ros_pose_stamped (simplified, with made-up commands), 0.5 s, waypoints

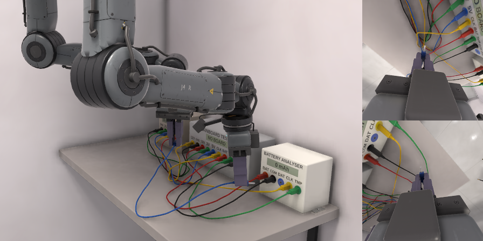R 355 -184 100, 8 -6 -100, -56 -83 0, 10. L 332 83 124, 7 8 -99, 72 -70 0, 10. Base. Camera -226 -906 476, 49 84 -25, 87 -50 1
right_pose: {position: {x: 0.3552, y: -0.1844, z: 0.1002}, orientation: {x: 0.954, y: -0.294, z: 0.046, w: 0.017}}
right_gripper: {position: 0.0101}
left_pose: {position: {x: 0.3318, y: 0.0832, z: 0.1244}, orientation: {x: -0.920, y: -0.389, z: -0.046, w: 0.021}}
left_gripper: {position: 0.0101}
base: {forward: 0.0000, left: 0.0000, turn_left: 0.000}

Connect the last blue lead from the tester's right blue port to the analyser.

right_pose: {position: {x: 0.4252, y: -0.1741, z: 0.0881}, orientation: {x: 0.999, y: -0.015, z: 0.050, w: 0.001}}
right_gripper: {position: 0.0001}
left_pose: {position: {x: 0.4148, y: -0.0170, z: 0.1050}, orientation: {x: -0.994, y: -0.093, z: -0.049, w: 0.006}}
left_gripper: {position: 0.0000}
